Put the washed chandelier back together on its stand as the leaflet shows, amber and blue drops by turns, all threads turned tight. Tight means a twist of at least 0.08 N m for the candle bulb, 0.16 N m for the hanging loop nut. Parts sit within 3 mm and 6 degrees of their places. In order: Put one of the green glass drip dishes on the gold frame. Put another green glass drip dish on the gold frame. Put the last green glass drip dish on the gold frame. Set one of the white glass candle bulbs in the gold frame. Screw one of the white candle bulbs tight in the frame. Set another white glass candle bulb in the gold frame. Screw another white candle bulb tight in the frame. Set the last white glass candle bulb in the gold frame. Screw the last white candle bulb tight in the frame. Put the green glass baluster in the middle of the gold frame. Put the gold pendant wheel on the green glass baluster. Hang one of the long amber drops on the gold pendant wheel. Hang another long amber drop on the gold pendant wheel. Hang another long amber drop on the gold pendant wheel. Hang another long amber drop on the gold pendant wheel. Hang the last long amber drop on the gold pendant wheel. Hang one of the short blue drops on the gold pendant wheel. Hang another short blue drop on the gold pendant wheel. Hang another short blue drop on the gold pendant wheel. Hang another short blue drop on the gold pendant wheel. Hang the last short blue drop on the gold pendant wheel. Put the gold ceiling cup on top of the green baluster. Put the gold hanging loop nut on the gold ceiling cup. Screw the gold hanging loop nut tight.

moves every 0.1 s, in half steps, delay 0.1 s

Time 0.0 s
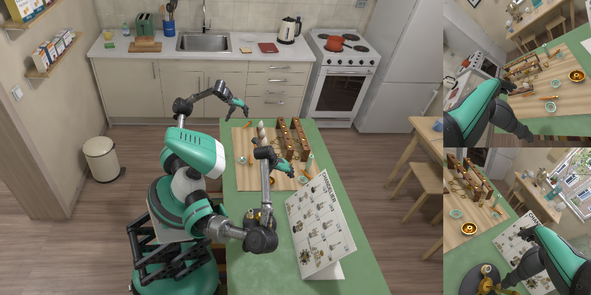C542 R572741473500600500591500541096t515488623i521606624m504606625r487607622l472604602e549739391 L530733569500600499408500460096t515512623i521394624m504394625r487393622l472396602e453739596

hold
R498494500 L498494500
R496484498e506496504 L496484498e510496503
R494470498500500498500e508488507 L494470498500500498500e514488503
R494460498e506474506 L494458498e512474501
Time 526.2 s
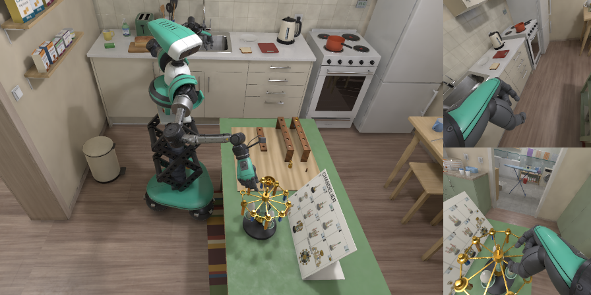C542 R551741462546589498494500400019t515523625i515571625m506543574r490540566l479539559e454725518 L483722761520596482433500426016t515475624i515431626m506457574r490460566l478461559e385723755

R531504611502486484500
R530504610502486484500e483520507
R533506610502484484500
R535510609503484486500
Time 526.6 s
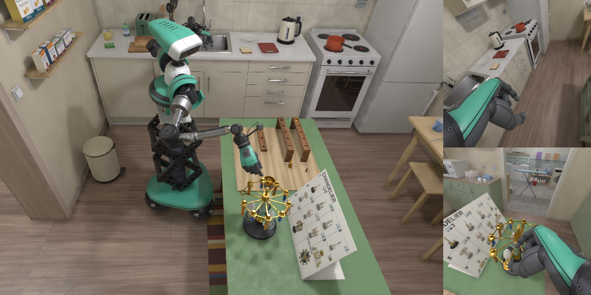C542 R558742487557582503505500400019t515523625i515571625m506543574r490540566l479539559e448730519 L483722761520596482433500426016t515475624i515431626m506457574r490460566l478461559e386723755

R536510608503484486500
R536512608503484486500
R538512607503484486500e512508499
R538512607504486488500e519504497
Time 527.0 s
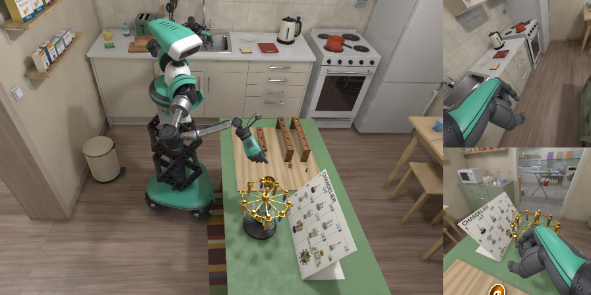C542 R565743507563577509514500401019t515523625i515571625m506543574r490540566l479539559e448730519 L483722761520596482433500426016t515475624i515431626m506457574r490460566l478461559e386723755

R540512606504486488500e528498496
R540514606502484489500e533494495
R541514605503484491500e542492494
R540516603503484491500e550488495
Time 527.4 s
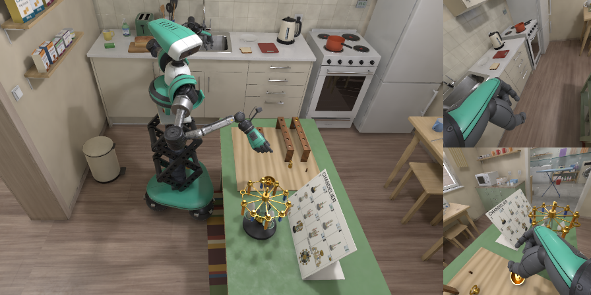C542 R574746531568571518525500403019t515523625i515571625m506543574r490540566l479539559e456729518 L483722761520596482433500426016t515475624i515431626m506457574r490460566l478461559e386723755

R542518602504486492500
R545516603503484493500
R545516603503484493500
R545518603501486494500
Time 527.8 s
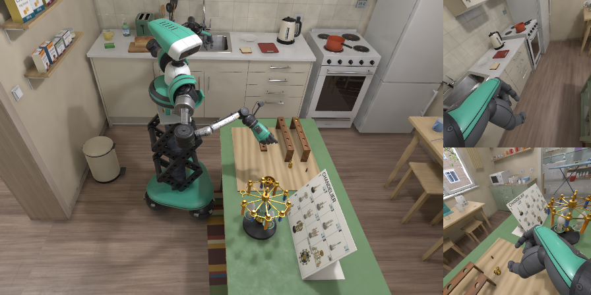C542 R583750553569567526535501406019t515523625i515571625m506543574r490540566l479539559e469725518 L483722761520596482433500426016t515475624i515431626m506457574r490460566l478461559e386723755

R546520601502486496500
R546520601502486496500
R548518600502486496500
R548520600502486499500
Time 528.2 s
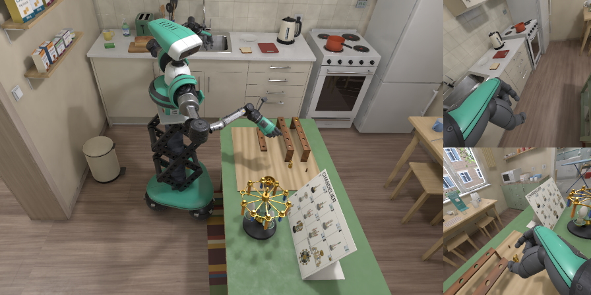C542 R592754574568565534544501410019t515523625i515571625m506543574r490540566l479539559e487717521 L483722761520596482433500426016t515475624i515431626m506457574r490460566l478461559e386723755

R548520598500486500500
R550522599500486500500
R551522598502486499500
R553522597502486499500
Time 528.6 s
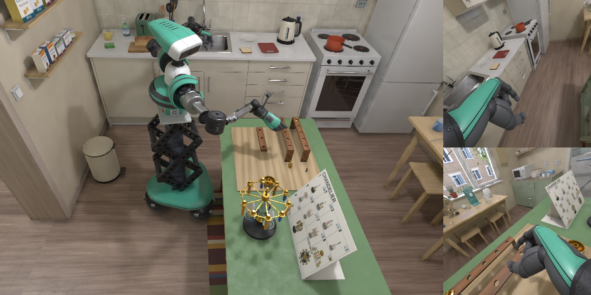C542 R601758592565565540551501414019t515523625i515571625m506543574r490540566l479539559e501712529 L483722761520596482433500426016t515475624i515431626m506457574r490460566l478461559e386723755

R553522597500488500500
R553524597500488500500e569504574
R555524596500488500500e564510578 Le500500500
R557526592500488500500e557508582
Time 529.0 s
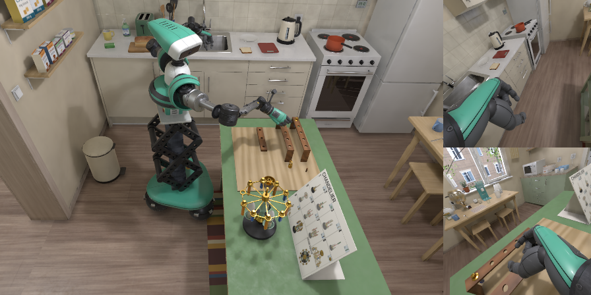C542 R613763615561564546559501420019t515523625i515571625m506543574r490540566l479539559e520710547 L483721761520596482433501426016t515475624i515431626m506457574r490460566l478461559e385722755

R557530592498490501500
R558522591500494500500
R551526579
R546520565
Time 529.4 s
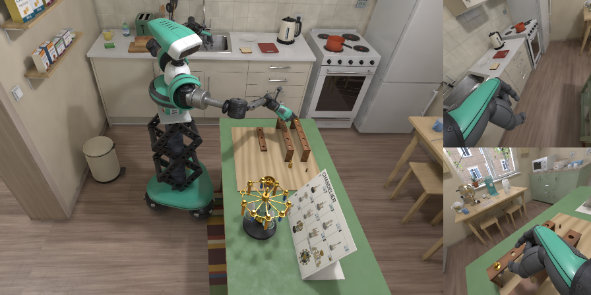C542 R624769633558565549563502423019t515523625i515571625m506543574r490540566l479539559e530714565 L483722761520596482433500426016t515475624i515431626m506457574r490460566l478461559e385722755

R536516550499500498500e520512566
R528512534
R517506518
R509500506
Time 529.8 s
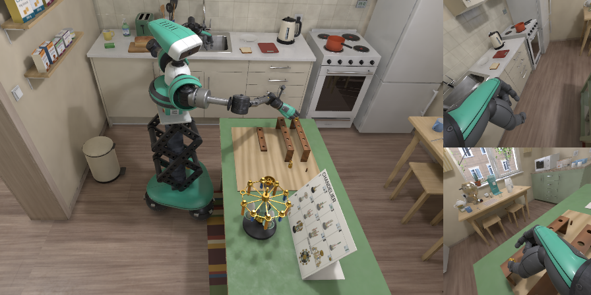C542 R630772642559564549564501423019t515523625i515571625m506543574r490540566l479539559e533716576 L483722761520596482433500426016t515475624i515431626m506457574r490460566l478461559e386723755

hold
hold
hold
hold
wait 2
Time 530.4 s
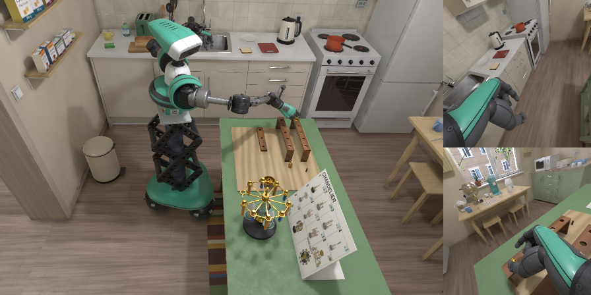C542 R630772642559564549563501423019t515523625i515571625m506543574r490540566l479539559e533716576 L483722761520596482433500426016t515475624i515431626m506457574r490460566l478461559e386723755

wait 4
R501510502
R503522505
R509534511
R515540512503500501500
R513540513
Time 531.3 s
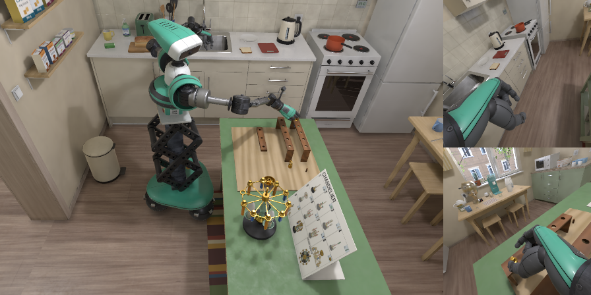C542 R632777643559565549564501423019t515523625i515571625m506543574r490540566l479539559e534720580 L483722761520596482433500426016t515475624i515431626m506457574r490460566l478461559e386723755

R511534509500500500500
R508524509
R506520506e497522514
hold
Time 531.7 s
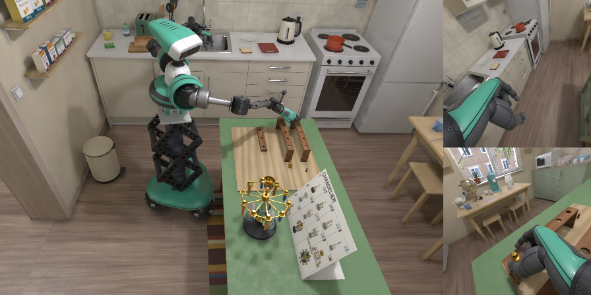C542 R634783645558564549564502423019t515523625i515571625m506543574r490540566l479539559e534725585 L483722761520596482433500426016t515475624i515431626m506457574r490460566l478461559e386723755

hold
hold
hold
R500500500
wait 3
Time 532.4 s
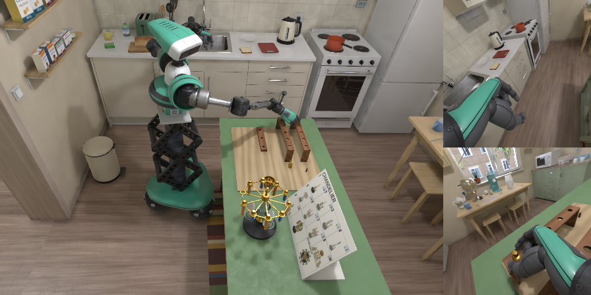C542 R634784645558564549564502423019t515523625i515571625m506543574r490540566l479539559e533726585 L483722761520596482433500426016t515475624i515431626m506457574r490460566l478461559e385723755

Rt500506500i500495500
hold
Rt500506500i500495500
Rt500505500i500494500
Rt500505500i500494500
